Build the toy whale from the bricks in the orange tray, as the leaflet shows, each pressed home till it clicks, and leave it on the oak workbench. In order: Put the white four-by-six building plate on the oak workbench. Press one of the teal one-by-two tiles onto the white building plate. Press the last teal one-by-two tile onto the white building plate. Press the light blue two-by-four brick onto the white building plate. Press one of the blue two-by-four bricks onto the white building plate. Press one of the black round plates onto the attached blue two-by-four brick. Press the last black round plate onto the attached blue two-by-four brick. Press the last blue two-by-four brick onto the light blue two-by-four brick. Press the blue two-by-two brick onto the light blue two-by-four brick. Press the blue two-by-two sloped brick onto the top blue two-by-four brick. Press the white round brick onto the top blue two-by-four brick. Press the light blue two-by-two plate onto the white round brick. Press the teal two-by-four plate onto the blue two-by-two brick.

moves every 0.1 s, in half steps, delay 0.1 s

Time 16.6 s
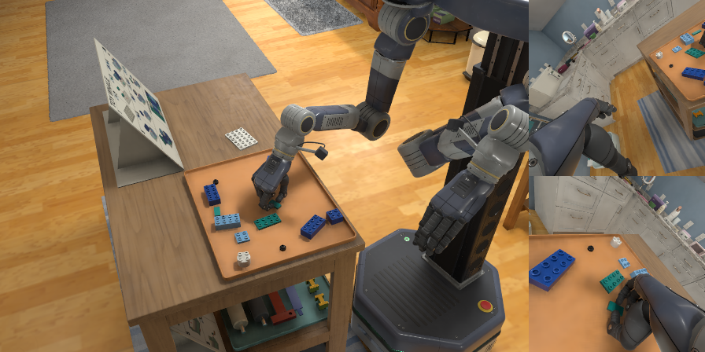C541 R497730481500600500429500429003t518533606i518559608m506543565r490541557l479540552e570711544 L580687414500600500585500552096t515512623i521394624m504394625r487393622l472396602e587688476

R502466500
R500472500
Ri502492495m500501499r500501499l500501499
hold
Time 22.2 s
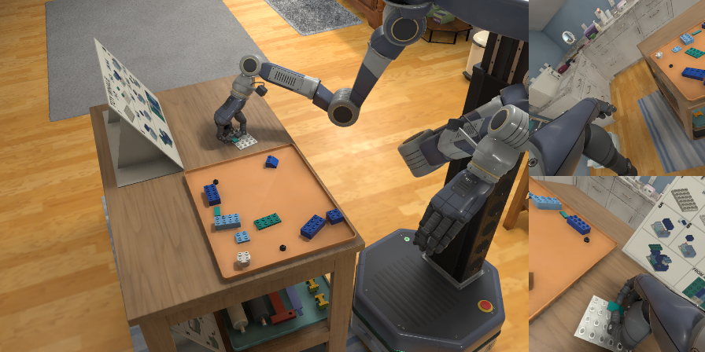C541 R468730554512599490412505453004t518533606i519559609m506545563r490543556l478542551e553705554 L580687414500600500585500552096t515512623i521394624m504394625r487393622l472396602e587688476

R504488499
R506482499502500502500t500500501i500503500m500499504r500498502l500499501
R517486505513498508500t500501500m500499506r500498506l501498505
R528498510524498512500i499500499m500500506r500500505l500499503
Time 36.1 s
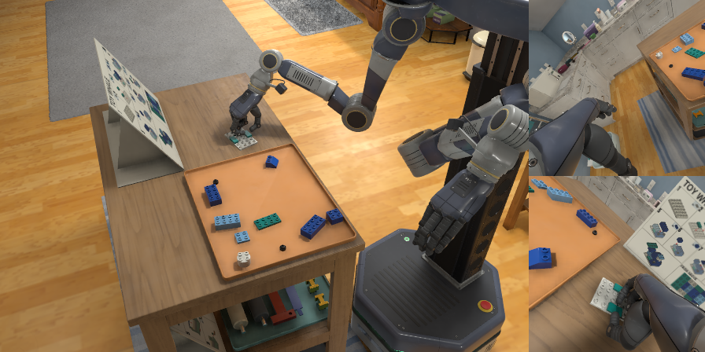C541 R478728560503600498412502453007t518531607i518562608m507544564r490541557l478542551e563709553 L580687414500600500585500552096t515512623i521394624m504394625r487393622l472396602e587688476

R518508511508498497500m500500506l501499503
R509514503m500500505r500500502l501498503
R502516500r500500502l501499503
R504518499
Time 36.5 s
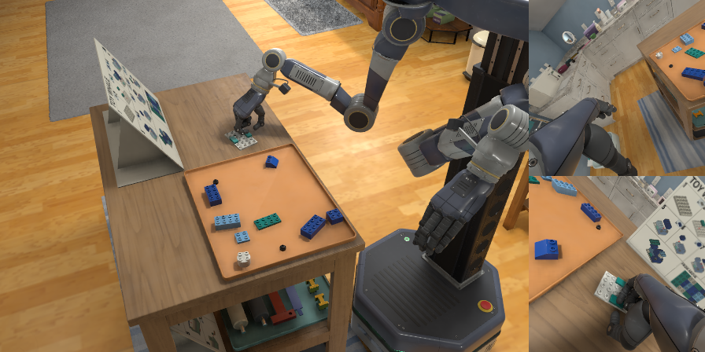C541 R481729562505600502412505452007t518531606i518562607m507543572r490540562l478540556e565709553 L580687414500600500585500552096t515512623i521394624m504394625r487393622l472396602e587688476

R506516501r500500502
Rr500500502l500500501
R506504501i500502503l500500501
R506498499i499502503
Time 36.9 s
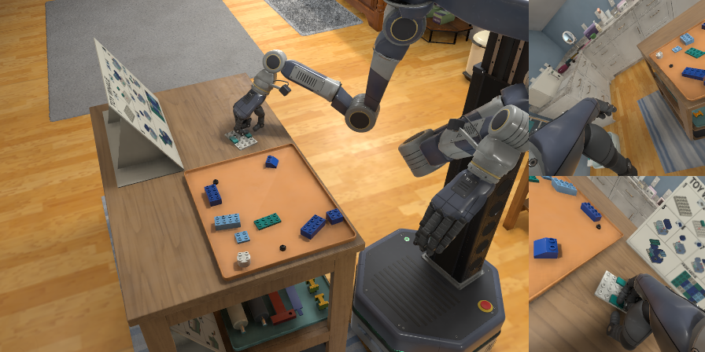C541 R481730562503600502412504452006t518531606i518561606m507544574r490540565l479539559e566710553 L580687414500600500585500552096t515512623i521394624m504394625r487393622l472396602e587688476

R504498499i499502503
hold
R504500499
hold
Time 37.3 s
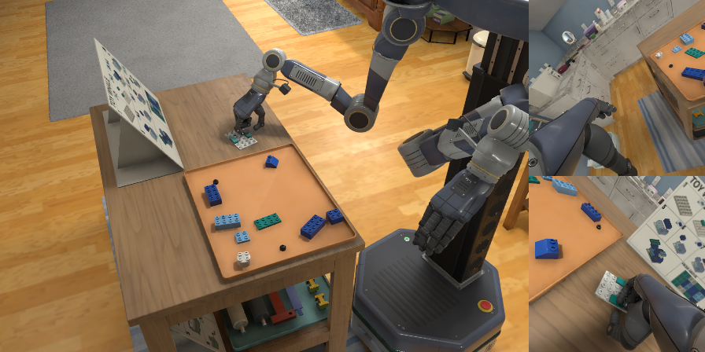C541 R481729562505600502412505452007t518531606i518563608m507544574r490540566l479539559e565709553 L580687414500600500585500552096t515512623i521394624m504394625r487393622l472396602e587688476

R502500500t499496500i499505501
R502490500t499491500i499512500
R501478496i498513499
R499466480500498500500i500506499
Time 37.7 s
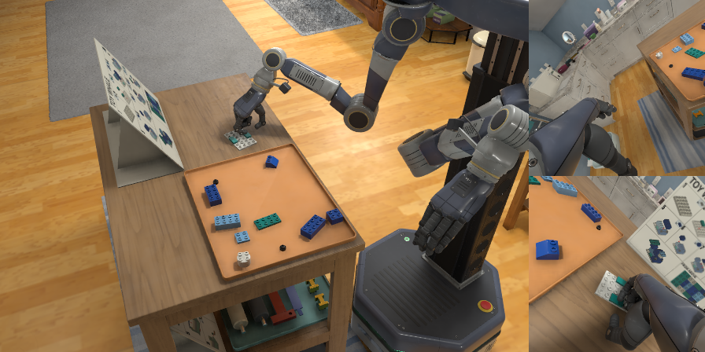C541 R482728562505600502412506452017t517525606i517571609m507544574r490540566l479539559e565709553 L580687414500600500585500552096t515512623i521394624m504394625r487393622l472396602e587688476

R496460458500494500500i500499499
R491468429500490502500
R488480407500488502500i500497500
R486488399498488502500
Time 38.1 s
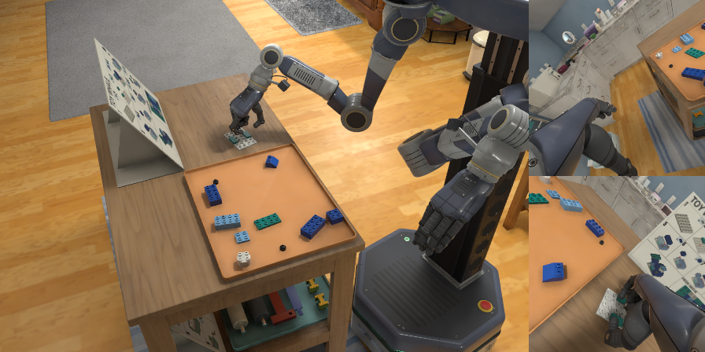C541 R480721551504600503415505447021t517522607i517573608m507544574r490540566l479539559e562708553 L580687414500600500585500552096t515512623i521394624m504394625r487393622l472396602e587688476

R488490399498486502500
R488492399498486502500
R486492399498488502500
R486492399498488502500
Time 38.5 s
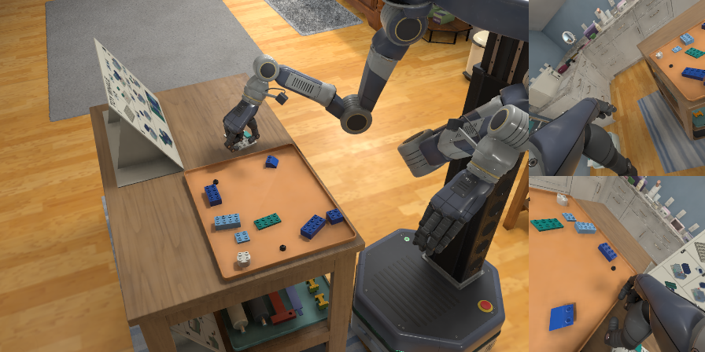C541 R477720531503600503420504440020t517522607i517571608m507544574r490540566l479539559e559708549 L580687414500600500585500552096t515512623i521394624m504394625r487393622l472396602e587688476

R488492399498486502500
R486492399498486502500
R486492399498488500500
R488490399498488502500
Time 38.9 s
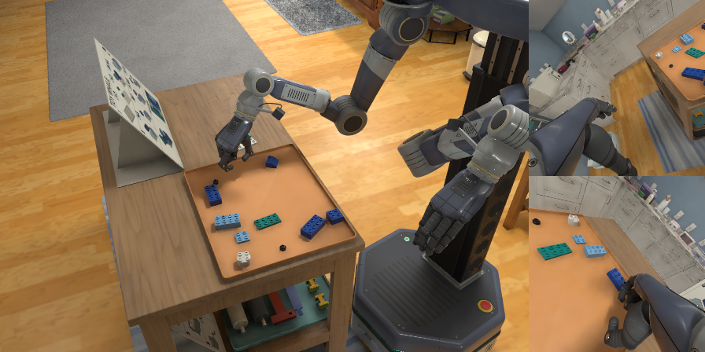C541 R473718509502600502427503432020t517522607i517571608m507544574r490540566l479539559e553705545 L580687414500600500585500552096t515512623i521394624m504394625r487393622l472396602e587688476

R488490399496488503500
R488492399496488503500
R487494401498488502500
R487496403498486502500
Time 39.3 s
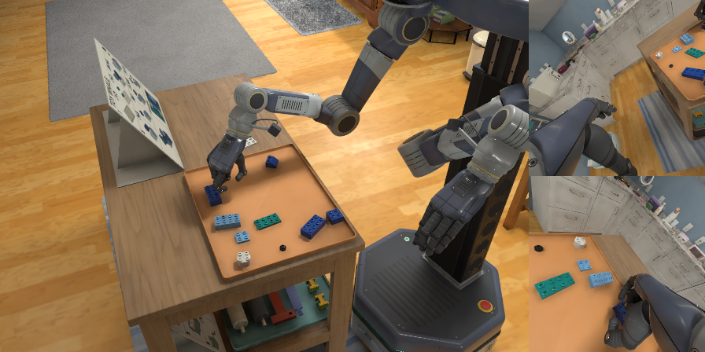C541 R470717483501600501434501425020t517522607i517571608m507544574r490540566l479539559e546700538 L580687414500600500585500552096t515512623i521394624m504394625r487393622l472396602e587688476

R488502409498488502500
R492514436498492502500
R496524464
R500516486
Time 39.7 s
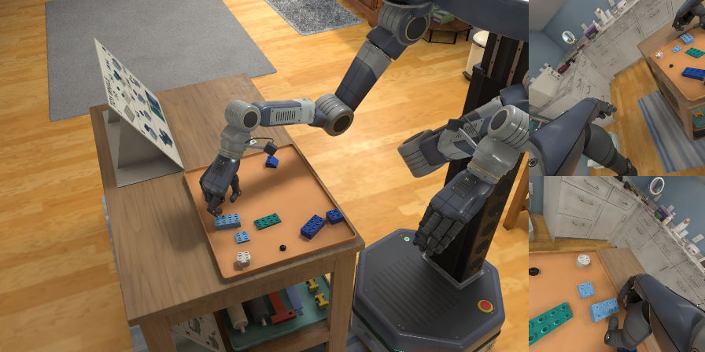C541 R467719466500600501440501420020t517522607i517571608m507544574r490540566l479539559e540694530 L580687414500600500585500552096t515512623i521394624m504394625r487393622l472396602e587688476

R502504498
hold
hold
hold
hold
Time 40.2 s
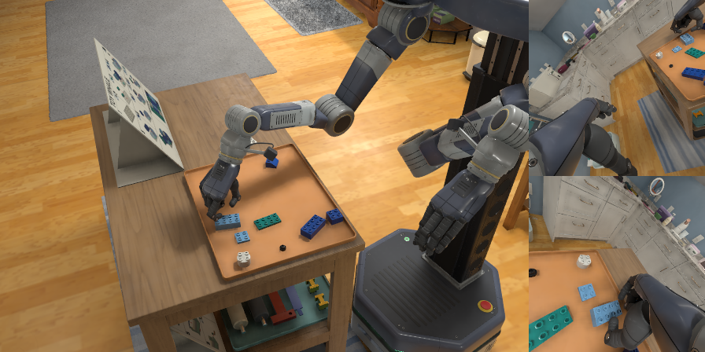C541 R467720465500600500440500420020t517522607i517571608m507544574r490540566l479539559e540694529 L580687414500600500585500552096t515512623i521394624m504394625r487393622l472396602e587688476

hold
R502500502
hold
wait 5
R500510500
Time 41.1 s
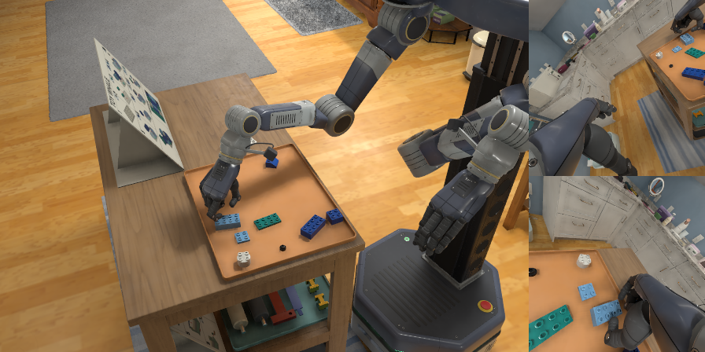C541 R467721466500600500440500420020t517522607i517571608m507544574r490540566l479539559e541694530 L580687414500600500585500552096t515512623i521394624m504394625r487393622l472396602e587688476

R500522500
R502524500
R502518500
R502512500
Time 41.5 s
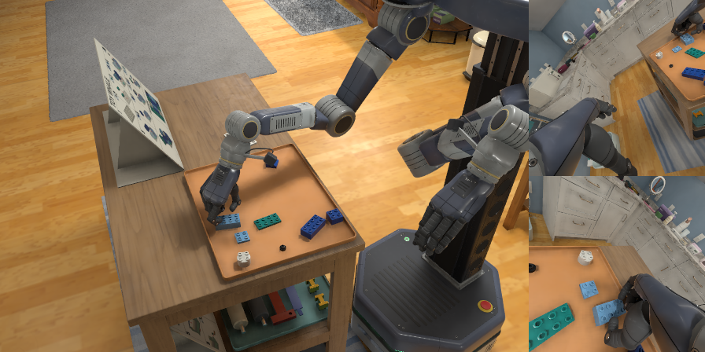C541 R467725465500600500440500420020t517522607i517571608m507544574r490540566l479539559e541695530 L580687414500600500585500552096t515512623i521394624m504394625r487393622l472396602e587688476

R502508500
hold
hold
R502498502
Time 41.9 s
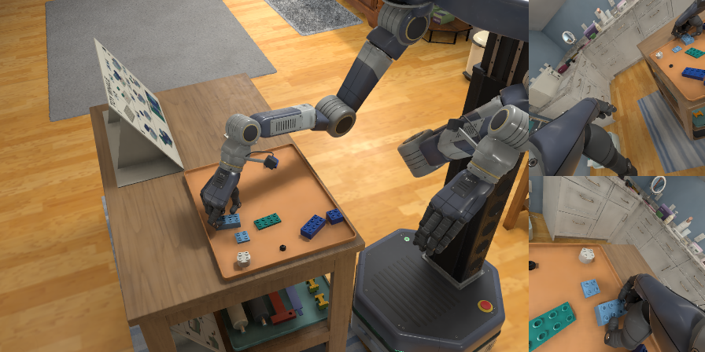C541 R467727465500600500440500420020t517522607i517571608m507544574r490540566l479539559e542695530 L580687414500600500585500552096t515512623i521394624m504394625r487393622l472396602e587688476

hold
Rt500503500i500495500
Rt501504500i501495500
Ri501495500
Rt500503500i501495500
Rt499500499i500498499
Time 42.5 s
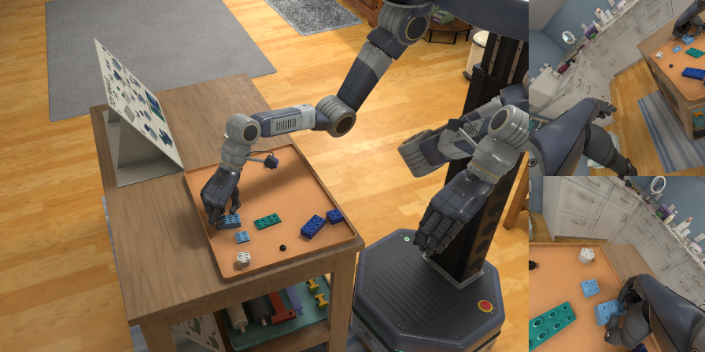C541 R467727466500600500440500420016t517525607i517567608m507544574r490540566l479539559e542695530 L580687414500600500585500552096t515512623i521394624m504394625r487393622l472396602e587688476

Rt500503498i501496497m500500498r500501498l500501498
Rt500506498i501494497m500500497r500500497l501500497
Rm500500497r500500497l501501497
Rt500506498i501493498m500500497r500500497l501501498
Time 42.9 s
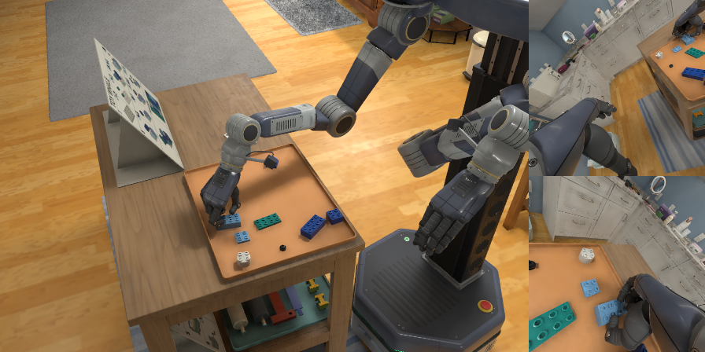C541 R467727466500600500440500420015t517525607i518567608m507544571r490540563l479539557e542695530 L580687414500600500585500552096t515512623i521394624m504394625r487393622l472396602e587688476

R502496500m500500497r500500497l501500498
R502490500m500500497l500500498
R502482500m500500497r500501497l500500498
R502474502
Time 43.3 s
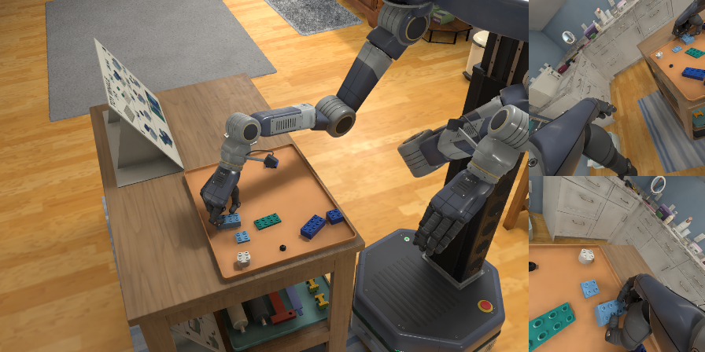C541 R467725465500600500440500420015t517525607i518567608m507544568r490540560l479540554e542695530 L580687414500600500585500552096t515512623i521394624m504394625r487393622l472396602e587688476

R502468502m500500497r500501497l500501498
R502468500
R502478500
Rm500501498r500501499l500501499
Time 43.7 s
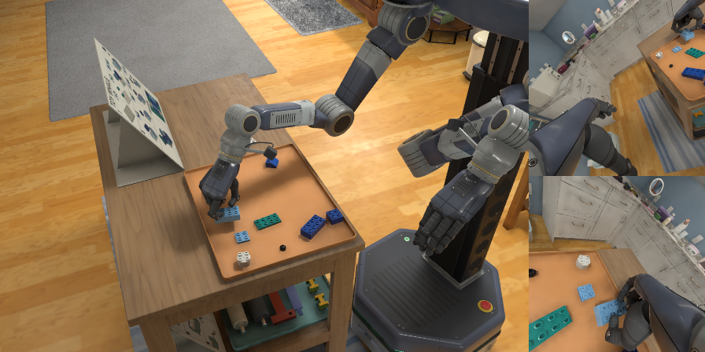C541 R467720465500600500440500420015t517525607i518567608m507544565r490541557l478541552e540694529 L580687414500600500585500552096t515512623i521394624m504394625r487393622l472396602e587688476

hold
hold
R503488522500508500500
R505480546498516500500
R509482569498526500500
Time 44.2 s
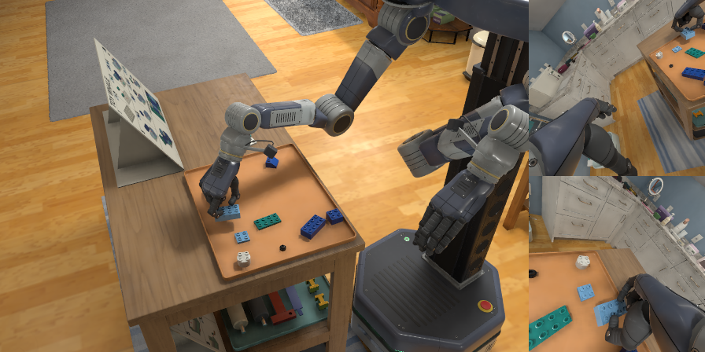C541 R467718467500600500438500422016t517525607i518567608m507545563r490542557l478542551e541694530 L580687414500600500585500552096t515512623i521394624m504394625r487393622l472396602e587688476

R510490588500532500500
R511496595500536500500e530528538
R511500597500536498500e532526536
R511500595502536498500
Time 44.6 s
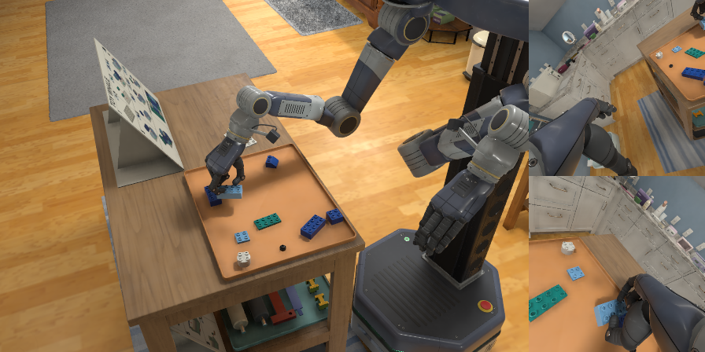C541 R469716485499600499422499438016t517525607i518567608m507545563r490542557l478542551e547701537 L580687414500600500585500552096t515512623i521394624m504394625r487393622l472396602e587688476

R511500595502536500500
R511500595500536500500
R511498595500536500500
R511498595502534500500
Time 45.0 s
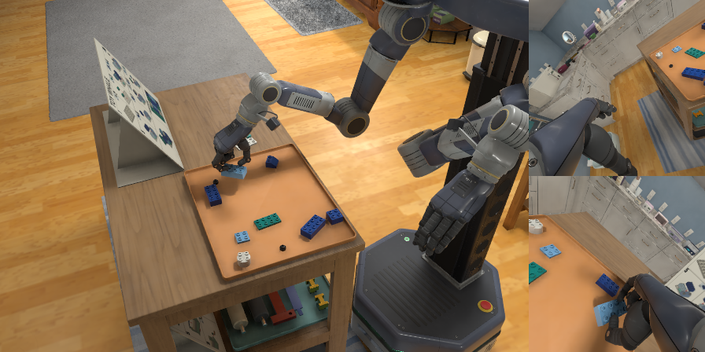C541 R471716506500600499408499461016t517525607i518567608m507545563r490542556l478542551e555706543 L580687414500600500585500552096t515512623i521394624m504394625r487393622l472396602e587688476

R509500596502534500500
R509500596500536500500
R511498595500536500500
R512500593502536500500
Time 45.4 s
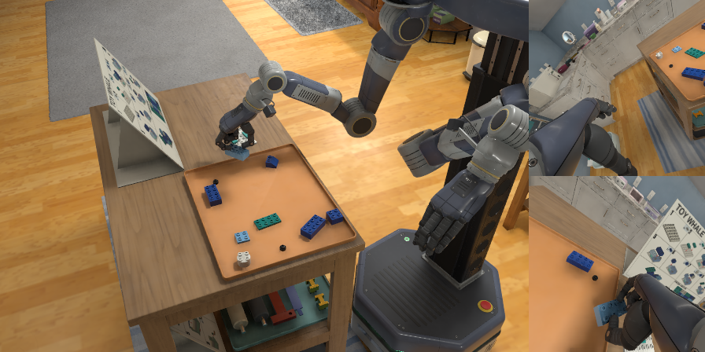C541 R472716527499600499401499487016t517525607i518567608m507545563r490542557l478542551e561708546 L580687414500600500585500552096t515512623i521394624m504394625r487393622l472396602e587688476

R510504594502536500500
R510512588500534500500
R508522578500530500500
R508530549500520500500
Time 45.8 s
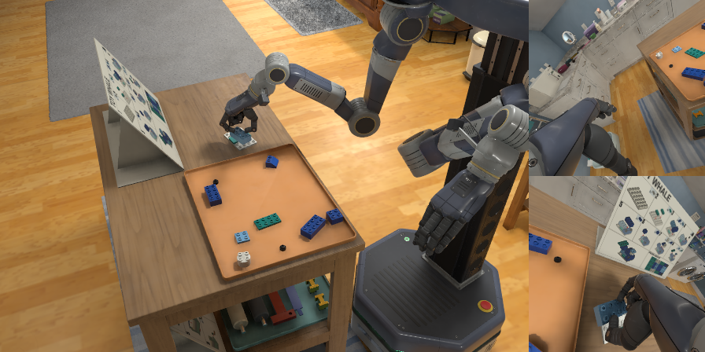C541 R474718547499600499401499514016t517525607i518567608m507545563r490542557l478542551e565710548 L580687414500600500585500552096t515512623i521394624m504394625r487393622l472396602e587688476

R505532519502510500500
R503520504
hold
hold
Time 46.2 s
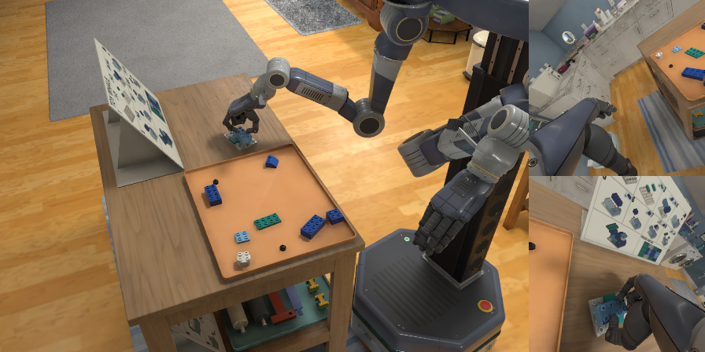C541 R475724554499600500403499524016t517525607i518567608m507545563r490542556l478542551e569710548 L580687414500600500585500552096t515512623i521394624m504394625r487393622l472396602e587688476

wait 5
R502500500
R504502499
R504504499
R502504500
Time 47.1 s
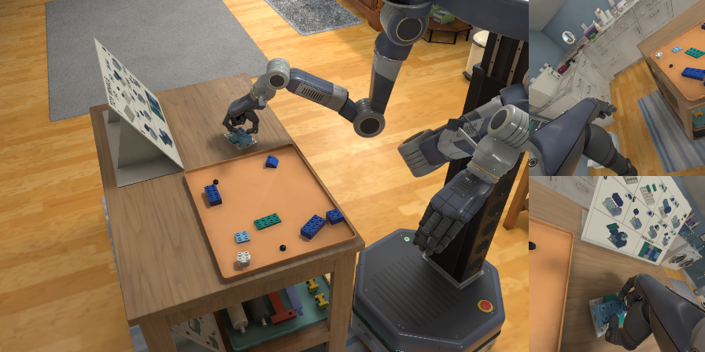C541 R475724554499600500403499524016t517525607i518567608m507545563r490542557l478542551e569711548 L580687414500600500585500552096t515512623i521394624m504394625r487393622l472396602e587688476

R502504500
R502502500
Rt501506497r500501499
R502500500
hold
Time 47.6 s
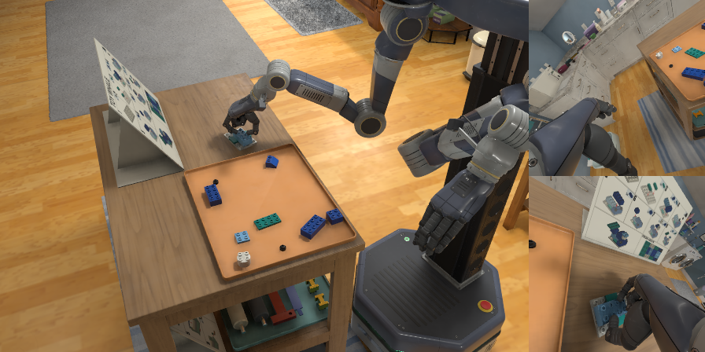C541 R475725554499600500403499524016t517525607i518567608m507545563r490542556l478542551e570711548 L580687414500600500585500552096t515512623i521394624m504394625r487393622l472396602e587688476

hold
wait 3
R502506500500500502500
R502514500501500504500
R504522499501500504500
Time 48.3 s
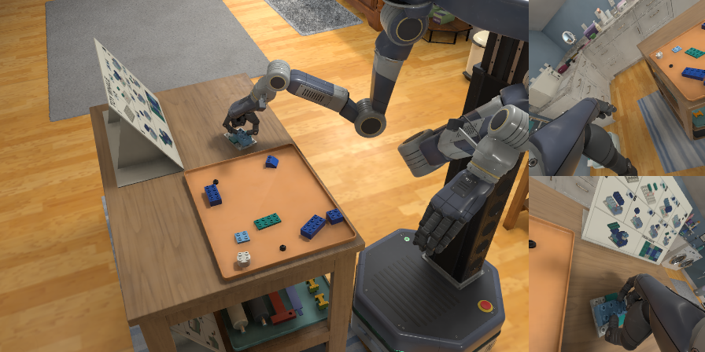C541 R475725554499600500403499524016t517525607i518567608m507545563r490543556l478542551e570711548 L580687414500600500585500552096t515512623i521394624m504394625r487393622l472396602e587688476

R504530499501500504500
R502538500
R502542500
R502542500502500498500
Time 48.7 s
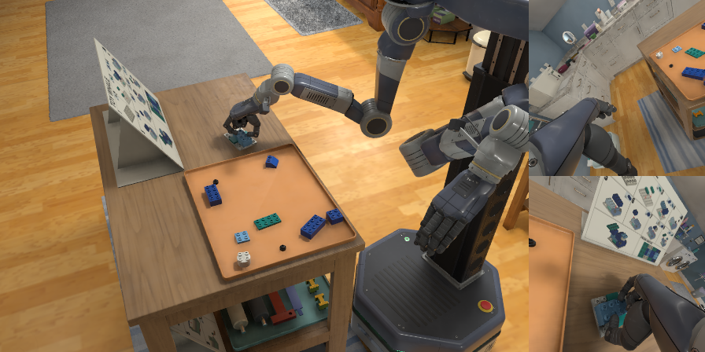C541 R475727554494600500403494524016t518526605i517568607m507545563r490543556l478542551e573711548 L581687414500600500585500552096t515512623i521394624m504394625r487393622l472396602e587688476

R502542500502500498500
R502542500502500500500
R504542499502500502500
hold
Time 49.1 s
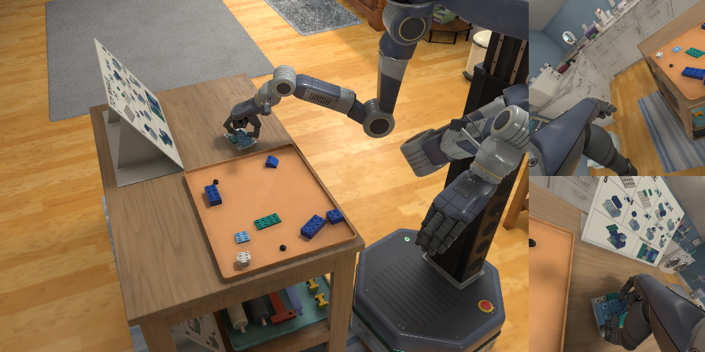C541 R475727554491600501403491524016t517526604i517569607m507545563r490543556l478542551e575712548 L581687414499600500585500552096t515512623i521394624m504394625r487393622l472396602e587688476

R502538500
R500526500501500492500
R498512500498500486500
R498504500498500486500
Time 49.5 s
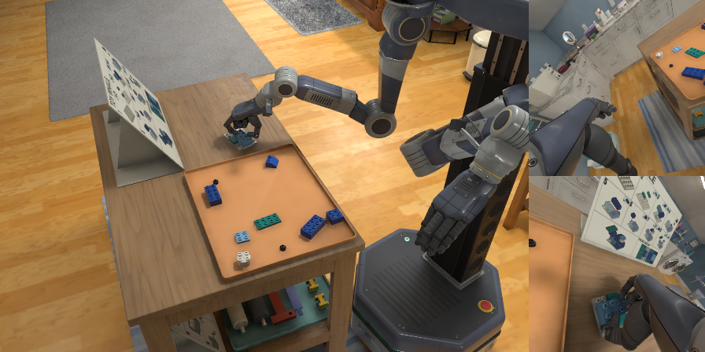C541 R475727554490600501403490524015t517526604i517569607m507545563r490543556l478542551e575712548 L581687414500600500585500552096t515512623i521394624m504394625r487393622l472396602e587688476

R500496500498500488500
R502496500
hold
hold
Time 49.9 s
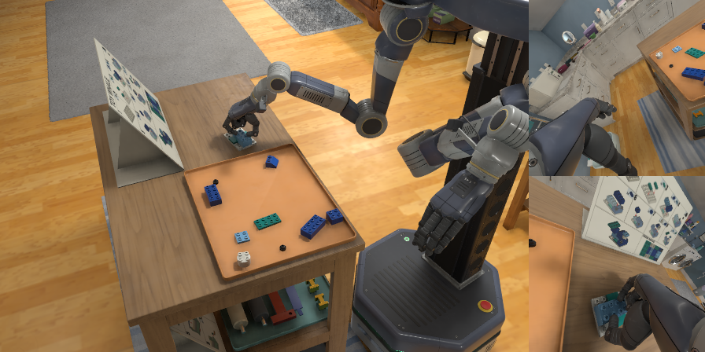C541 R475726554499600500403499524016t518525607i517567608m507545563r490543556l478542551e570711548 L580687414500600500585500552096t515512623i521394624m504394625r487393622l472396602e587688476

Rt500503499i501496499
Rt500500499i500500499
Rt500498500i500502500
Rt499497500i499503500
Rt500498500
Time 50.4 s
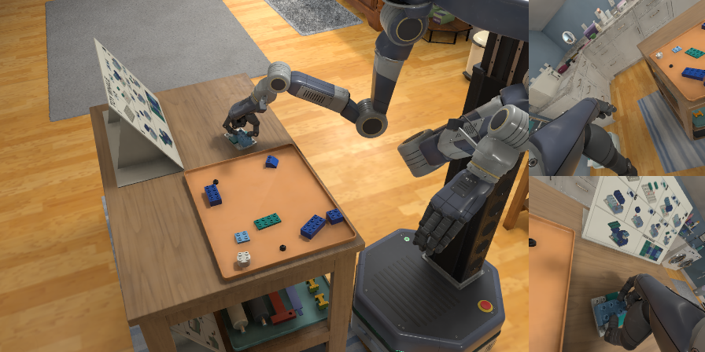C541 R475726554499600500403499524017t518524606i518568608m507545563r490543556l478542551e571711548 L580687414500600500585500552096t515512623i521394624m504394625r487393622l472396602e587688476

Rm500499504r500499502l500499501
Rt500501500i500501500
Rl500500501
Rr500500502l501500502
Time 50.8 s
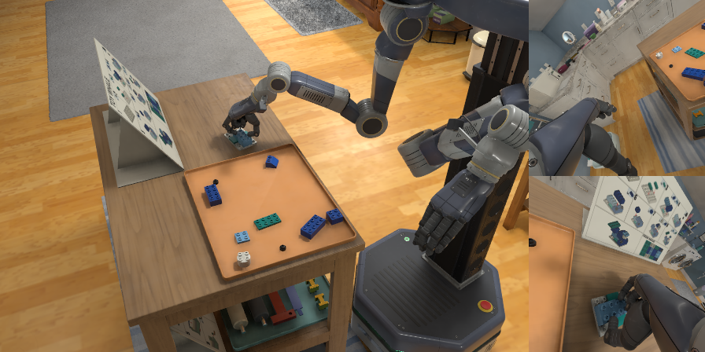C541 R475726554499600500403499524019t518523607i517570608m507544566r490542558l478541552e571711548 L580687414500600500585500552096t515512623i521394624m504394625r487393622l472396602e587688476

Rm500500504l500500502
Rm500500505r500500502l501498503
R502492500t499499500i500501500m500500505r500500502l501498503
R502484500m500500504r500497504l500500502
R507472491500498500500r500498504l500500502
